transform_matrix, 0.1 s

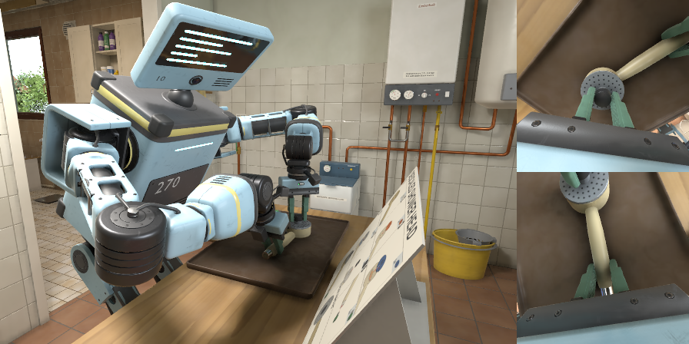R 414 -3 826, 5 48 -87, 99 -11 0, 24. L 430 142 865, 0 0 -100, -81 -59 0, 28. Base. Camera 713 -724 1197, -42 88 -21, 90 43 0
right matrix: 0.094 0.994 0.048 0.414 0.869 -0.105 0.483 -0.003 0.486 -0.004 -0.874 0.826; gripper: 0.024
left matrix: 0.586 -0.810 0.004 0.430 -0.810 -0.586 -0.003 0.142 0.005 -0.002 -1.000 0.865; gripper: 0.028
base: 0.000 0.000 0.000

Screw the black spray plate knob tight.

right matrix: 0.096 0.994 0.048 0.414 0.869 -0.107 0.484 -0.003 0.486 -0.005 -0.874 0.826; gripper: 0.000
left matrix: 0.712 -0.702 0.005 0.430 -0.702 -0.712 -0.003 0.142 0.005 -0.002 -1.000 0.865; gripper: 0.036
